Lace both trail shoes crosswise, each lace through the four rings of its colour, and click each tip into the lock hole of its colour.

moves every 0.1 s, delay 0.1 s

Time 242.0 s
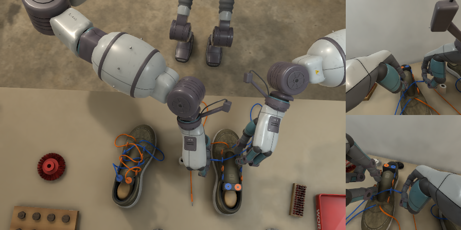C574 R523735280532594492477500403000t524549633i529565636m509556579e415678375 L545722283458584465498537593003t521459653i524425655m509446593e673689375

R489495497501499506500
R489490496500498510500
R489486496500498514500
R490483495501498517500
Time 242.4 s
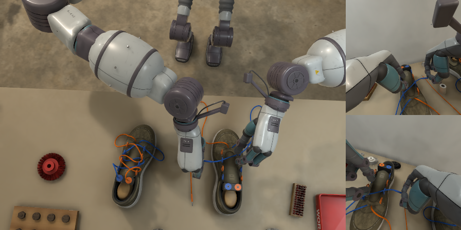C574 R518733279525597493479499402000t524549633i529565636m509556579e415675376 L545722283458584465498537593003t521459653i524425655m509446593e673689375

R490481494501497519500t502509495
R489481494501497519500 L502499500
R487474493501498517500e518472499 L508495500502501499500
R484465493500498515500e515471502 L516489499505501498500
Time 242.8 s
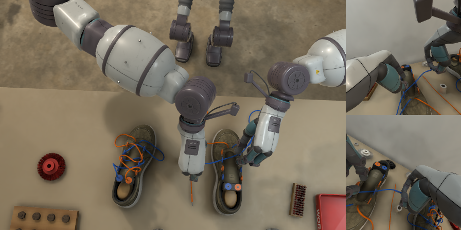C574 R511724276496600495484495401000t524549633i529565636m509556579e423665374 L545722283459584466498537593003t522459653i524425655m509446593e673689375

R482453493498498513500e509470507 L526481497508501496500
R480447493497499511500e506470510 L533477497511502495500
R479442492497499510500e505473510 L537474496512502495500
R478442491497498510500e502487505 L538475496512502494500
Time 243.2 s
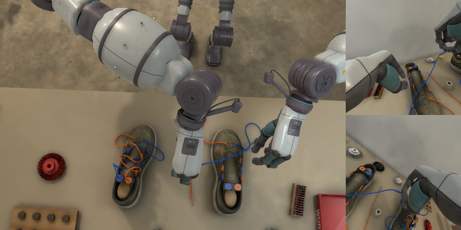C574 R504706273480598493487490401000t524549633i529565636m509556579e427652377 L555715282462589476501527596003t521459653i524425655m509446593e677684380

R478443491497498510500e501491504 L537475495512502494500
R479445491497499509500e503494501 L537475495512502494500
R488447494497499509500e509490500 L539475497511502495500
R502453497498499509500e517491496 L540475498508501496500
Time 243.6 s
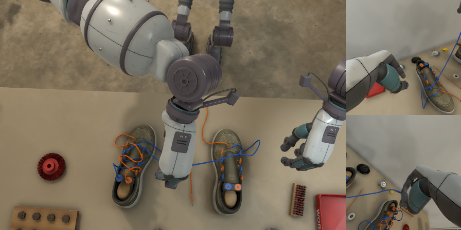C574 R493678269465593488492484402000t524549633i529565636m509556579e428647379 L574703280471595495506507600003t521459653i524425655m509446593e679678384

R525462503498499507500e527493490 L543477501505501497500
R546471507498499506500e536490489 L545479503
R557475509498499506500e544483491 L546480504501500499500e511509516
R560478512498499506500e548480494 L546480504
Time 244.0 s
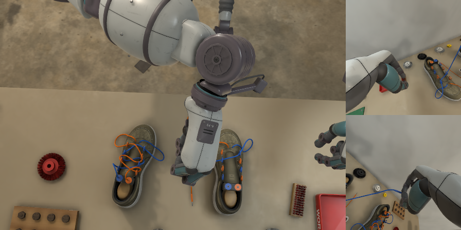C574 R505662271457589484495481402000t524549633i529565636m509556579e438643376 L593693281474596502508501600003t521459653i524425655m509446593e683676389

R559484512498499504500 L544482504
R557491512498498502500 L539483503
R555504514498498500500 L532490501
R553515515497498499500 L525494499
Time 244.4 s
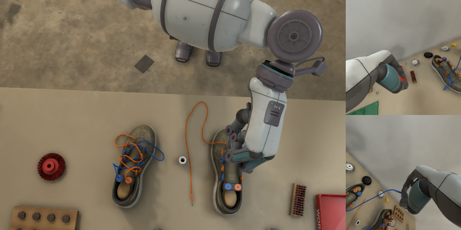C574 R530656276453586481499478403000t524549633i529565636m509556579e458636373 L612686283474597502508500600003t521459653i524425655m509446593e687679395

R551521515497498497500 L522497499
R551523515497498496500 L522497498
R551524515497498496500 L522497498
R550525513496497496500 L521497498
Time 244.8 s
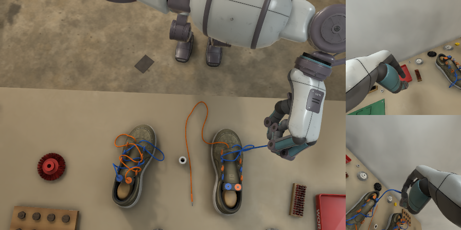C574 R553665282457587476500473404000t524549633i529565636m509556579e471638370 L621684282474597502508500600003t521459653i524425655m509446593e689681398

R542530505496497494500 L517500497502500500500
R533535494495498492500 L512503496504500500500
R523543482495498491500 L507506492506500499500e494494491
R517547474494498489500 L504508490508500499500e491491487
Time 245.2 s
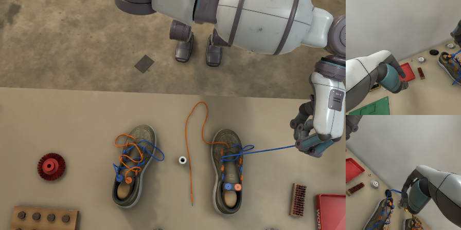C574 R571679283466588468501466406000t524549633i529565636m509556579e480644367 L629684281474596506508496600003t521459653i524425655m509446593e689681398

R515549471494497488500 L502509491509500499500
R513549472493497488500e496539485 L501509492508500499500
R509545476493497490500e494537487 L495510492508500499500
R502541480494498491500 L487512492508500499500
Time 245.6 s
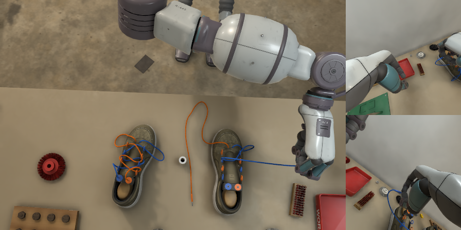C574 R578700270482590459497458409000t524549633i529565636m509556579e480658360 L629688278475595518508484598003t521459653i524425655m509446593e685678392

R490532488495498492500e480519495 L472515492507500499500
R478526496496498494500e470509499 L459519493507500499500
R472520501496499495500e465507501 L451520494507500499500
R472519502497499495500 L451519494506499500500
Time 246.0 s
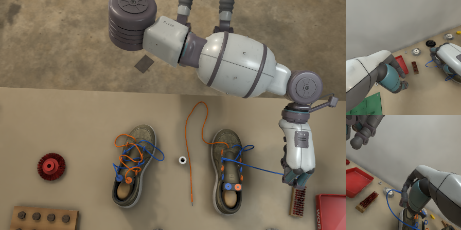C574 R573713266492588453495452412000t524549633i529565636m509556579e473667358 L616695275476593529508472596003t521459653i524425655m509446593e679677384

R475516502498500497500 L456519494505498503500
R479513503499500500500 L462518494504496506500e489505487
R483507504t503509494 L467517495503494510500e495507493
R484502505500500502500 L471515496501493512500e501509499
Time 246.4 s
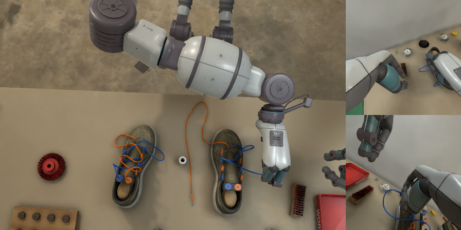C574 R563720267495586450494450414000t524549633i529565636m509556579e460671358 L597704272470589535505465594003t521459653i524425655m509446593e671677375

R484500504501500503500 L473514497500492513500
R486502505501500503500 L473515497501491513500
R485503504501500503500 L473516496501492513500
R485502504501500503500 L472516496501492513500
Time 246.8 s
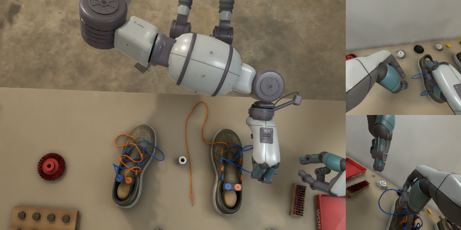C574 R557720269492586450496450413000t524548633i529564636m509556579e454670360 L583710271450581532501464593003t521459653i524425655m509446593e672682374

R485501504501500503500 L473516497501492513500
R487501504500501503500 L473514498501493512500e502509501
R490501503500501502500 L476512499500494509500e501507500
R494501502 L478509500500496505500e498505497
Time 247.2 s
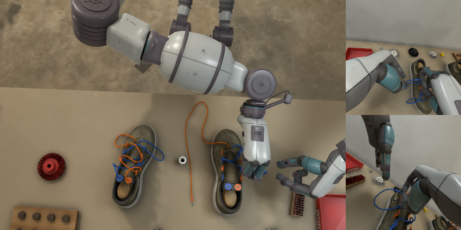C574 R550721271488586451498450413000t524548633i529564636m509556579e450669361 L571716270434570527498462593003t521459653i524425655m509446593e672687374

R497501501501500501500 L482508502500498503500e497504496
R499499500 L484504502e497500497
L491503502e498500498
hold
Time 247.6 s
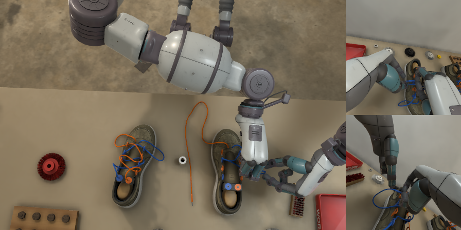C574 R549721271487586451498451413000t524548633i529564636m509556579e449668362 L563718270431567525497462592003t521459653i524425655m509446593e671688373

hold
hold
L497501501
L495501501
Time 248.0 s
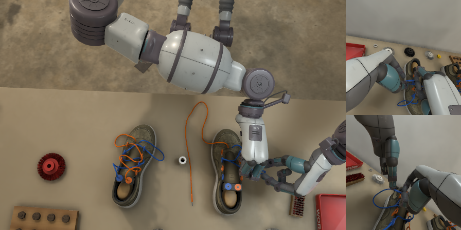C574 R549721271487587452498451413000t524548633i529564636m509556579e449668362 L563719270430567525496462593003t521459653i524425655m509446593e671689373

L496501501
hold
hold
hold
L498500500500500499500
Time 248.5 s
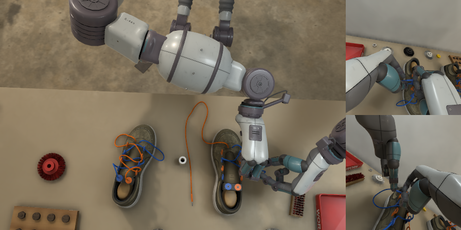C574 R549721271487587452498451413000t524548633i529564636m509556579e449668362 L561719271430567525496462593003t521459653i524425655m509446593e671689372

L496501500500500498500
L493501500500501497500
L491502500500501496500
L491502500500501497500
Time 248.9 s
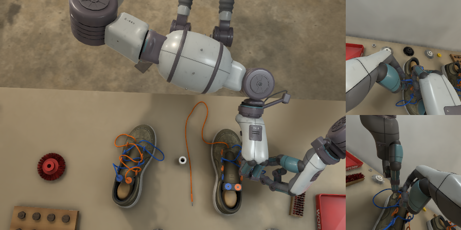C574 R549721271487587452498451413000t524548633i529564636m509556579e449668362 L559720271433570525496462593003t521459653i524425655m509446593e669688371

L493502500500501498500
L496502500
L498502501
hold
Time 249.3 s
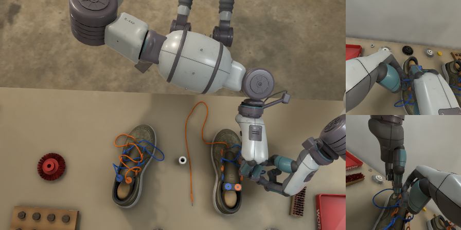C574 R549721271487587452498451413000t524548633i529564636m509556579e449668362 L557720271435571526496462593003t521459653i524425655m509446593e667687369

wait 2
Lt500496500i500504500
Lt500494500i501506500
hold
Lt500495500i501506500
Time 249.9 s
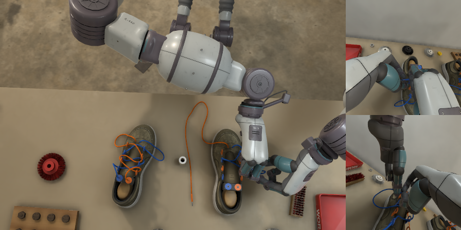C574 R549721271487587452498451413000t524548633i529564636m509556579e449668362 L557721271435571526496462593000t522456654i524428655m509446593e667688369

Lt500499500i500504500
Lt501495498i501506498m500500499
L499500500t501489496i502511496m500500496
Lt501483495i503517494
